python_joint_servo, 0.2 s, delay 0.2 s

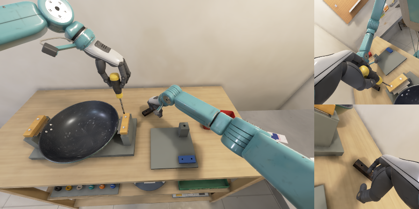R joints 61 8 -62 58 43 -52 10, 614 -16 30, -1 0 -100, 83 56 -1, 23, tips 16 21 106, 17 73 108, 6 44 74. L joints 110 36 -95 81 128 -70 -50, 514 117 311, 0 0 -100, 2 100 0, 23, tips 15 -26 125, 24 -64 126, 6 -63 125. Torso joints 319. Base. Head -3 46. Camera 145 -4 576, 70 -4 -72, -5 -100 0
right.servo_j([1.070, 0.137, -1.079, 1.016, 0.753, -0.903, 0.180])
right.gripper.move(0.023)
right.move_thumb(0.016, 0.021, 0.106)
right.move_index(0.017, 0.073, 0.108)
right.move_middle(0.006, 0.044, 0.074)
left.servo_j([1.924, 0.635, -1.650, 1.419, 2.231, -1.221, -0.877])
left.gripper.move(0.023)
left.move_thumb(0.015, -0.026, 0.125)
left.move_index(0.024, -0.064, 0.126)
left.move_middle(0.006, -0.063, 0.125)
torso.move(0.319)
base.move(0.000, 0.000, 0.000)
head.move(-0.051, 0.798)

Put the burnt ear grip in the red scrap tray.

right.servo_j([1.080, 0.108, -1.078, 0.952, 0.766, -0.878, 0.148])
right.move_index(0.017, 0.074, 0.108)
left.gripper.move(0.008)
left.move_thumb(0.019, -0.049, 0.117)
left.move_index(0.022, -0.051, 0.122)
left.move_middle(0.006, -0.054, 0.122)
